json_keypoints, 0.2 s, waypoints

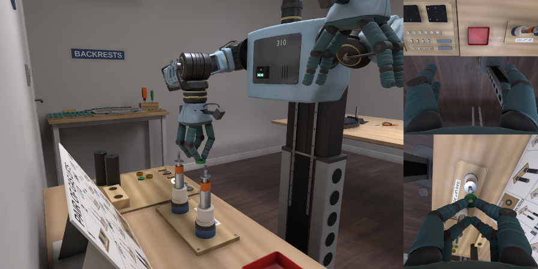R 428 46 220, 0 0 -100, 96 27 0, 8, tips 19 -12 130, 19 12 130, -19 6 130, -19 -5 130. L 321 371 412, 0 0 -100, 0 -100 0, 112, tips 19 66 131, 19 -66 131, -19 -66 131, -19 66 131. Base. Camera 758 632 416, -50 -84 -21, -86 51 0
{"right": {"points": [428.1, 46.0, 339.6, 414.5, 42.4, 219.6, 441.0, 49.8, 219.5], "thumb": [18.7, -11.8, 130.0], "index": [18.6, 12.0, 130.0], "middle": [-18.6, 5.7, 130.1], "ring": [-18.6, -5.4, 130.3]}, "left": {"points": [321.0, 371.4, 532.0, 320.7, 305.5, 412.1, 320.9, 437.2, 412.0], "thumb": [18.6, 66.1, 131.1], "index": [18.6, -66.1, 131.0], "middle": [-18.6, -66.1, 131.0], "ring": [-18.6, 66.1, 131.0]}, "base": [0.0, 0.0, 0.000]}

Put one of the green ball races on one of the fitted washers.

{"right": {"points": [422.5, 60.8, 340.0, 413.4, 57.8, 219.9, 432.7, 63.0, 220.0], "thumb": [18.7, -3.4, 126.3], "index": [18.6, -0.7, 124.5], "middle": [-18.6, -7.5, 123.7], "ring": [-18.6, 7.8, 123.9]}, "left": {"points": [320.8, 371.0, 532.1, 320.6, 305.2, 412.1, 320.7, 436.9, 412.2]}, "base": [0.3, -0.5, 0.000]}
